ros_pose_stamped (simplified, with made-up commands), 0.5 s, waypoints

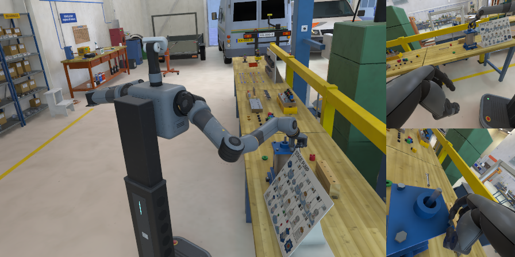R 440 -585 221, 6 -2 -100, 98 -21 6, 8, tips 17 29 107, 25 62 108, 6 44 73, -13 41 65. L 334 381 284, -33 -27 -91, -65 76 0, 15, tips 17 -24 124, 25 -69 125, 6 -44 75, -13 -40 67. Base. Camera -906 -1046 933, 70 60 -38, 63 -77 -7
right_pose: {position: {x: 0.4400, y: -0.5848, z: 0.2212}, orientation: {x: 0.778, y: 0.628, z: 0.015, w: 0.027}}
right_gripper: {position: 0.0076}
right_thumb: {thumb_x: 0.0172, thumb_y: 0.0286, thumb_z: 0.1072}
right_index: {index_x: 0.0253, index_y: 0.0618, index_z: 0.1079}
right_middle: {middle_x: 0.0056, middle_y: 0.0437, middle_z: 0.0734}
right_ring: {ring_x: -0.0132, ring_y: 0.0406, ring_z: 0.0652}
left_pose: {position: {x: 0.3337, y: 0.3808, z: 0.2837}, orientation: {x: 0.337, y: -0.916, z: 0.074, w: 0.204}}
left_gripper: {position: 0.0154}
left_thumb: {thumb_x: 0.0166, thumb_y: -0.0243, thumb_z: 0.1235}
left_index: {index_x: 0.0255, index_y: -0.0686, index_z: 0.1253}
left_middle: {middle_x: 0.0056, middle_y: -0.0438, middle_z: 0.0748}
left_ring: {ring_x: -0.0131, ring_y: -0.0401, ring_z: 0.0672}
base: {forward: 0.0000, left: 0.0000, turn_left: 0.000}

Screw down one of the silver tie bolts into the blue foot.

right_pose: {position: {x: 0.4458, y: -0.5836, z: 0.2217}, orientation: {x: 0.634, y: 0.772, z: 0.028, w: 0.026}}
right_gripper: {position: 0.0000}
right_thumb: {thumb_x: 0.0181, thumb_y: 0.0352, thumb_z: 0.1057}
right_index: {index_x: 0.0250, index_y: 0.0534, index_z: 0.1068}
right_middle: {middle_x: 0.0056, middle_y: 0.0437, middle_z: 0.0742}
right_ring: {ring_x: -0.0131, ring_y: 0.0407, ring_z: 0.0661}
left_pose: {position: {x: 0.3339, y: 0.3812, z: 0.2834}, orientation: {x: 0.337, y: -0.916, z: 0.073, w: 0.205}}
left_gripper: {position: 0.0157}
left_thumb: {thumb_x: 0.0167, thumb_y: -0.0243, thumb_z: 0.1235}
left_index: {index_x: 0.0251, index_y: -0.0687, index_z: 0.1253}
left_middle: {middle_x: 0.0056, middle_y: -0.0433, middle_z: 0.0750}
left_ring: {ring_x: -0.0131, ring_y: -0.0399, ring_z: 0.0673}
